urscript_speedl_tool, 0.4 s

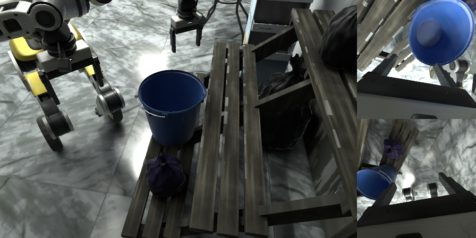R -267 430 506, 0 100 0, -82 0 -58, 110. L 28 530 893, 0 100 0, -90 0 -44, 99. Camera 942, 0 73 68, 100 0 0

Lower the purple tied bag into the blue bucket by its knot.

speedl(in_tool([-0.002, 0.059, 0.000, 0.00, 0.00, 0.00]), a=5) # right
rq_move(0) # right
speedl(in_tool([0.135, 0.107, 0.142, 0.01, 0.00, 0.47]), a=5) # left
rq_move(33) # left
